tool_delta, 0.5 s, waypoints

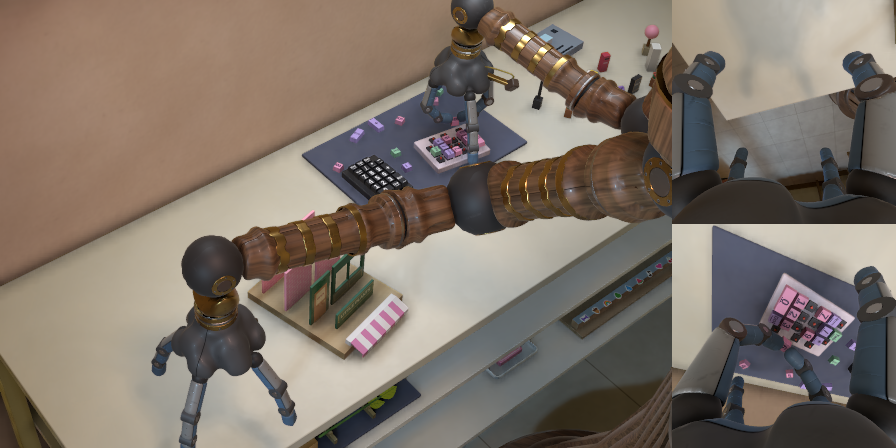R 293 1408 1686, -1 100 1, -97 -1 -23, 9, tips 0 -14 163, 121 0 175, 0 14 163, -121 0 174. L -131 1312 921, 0 100 0, 39 0 92, 195, tips 0 110 179, 110 0 179, 0 -110 179, -110 0 179. Base. Camera 1469, 2 72 70, 100 -3 0

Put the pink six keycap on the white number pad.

R524506502501501468491t500503498i500500500m500494496r500500500 L500500500500500500500 B500500500
